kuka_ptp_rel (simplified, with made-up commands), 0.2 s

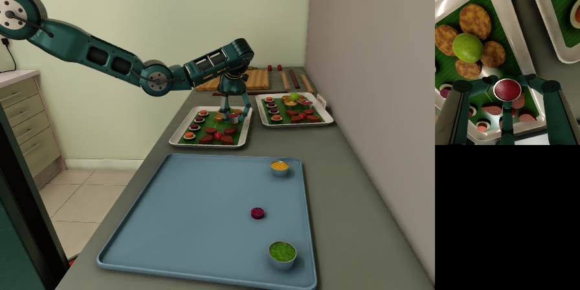R joints 1 51 56 42 -107 96, 620 65 41, 0 0 -100, 10 -99 0, 39, tips 0 -28 153, 24 14 152, -24 14 153. Torso joints 585. Base. Camera 287 -838 427, 25 85 -46, 95 -32 -6

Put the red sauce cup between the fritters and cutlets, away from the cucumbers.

PTP_REL {A1 0.01, A2 -0.36, A3 -1.10, A4 -0.28, A5 1.10, A6 -1.03}
GRIP(24.2)
